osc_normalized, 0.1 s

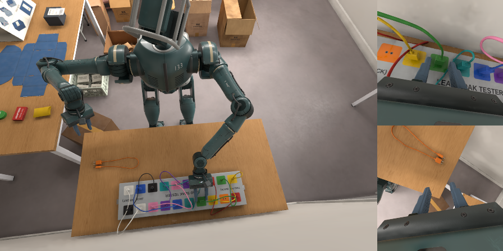R 339 -396 240, 31 -15 -94, 61 -72 32, 43. L 679 125 75, 75 1 -66, 1 -100 0, 39. Base. Camera 711 19 1045, -40 8 -91, 10 99 4

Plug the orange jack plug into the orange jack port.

[0.078, 0.012, -0.075, -0.036, 0.052, 0.082, 0.57, -0.093, 0.003, 0.082, 0.020, 0.016, -0.014, 0.22, 0.000, 0.000, 0.000]
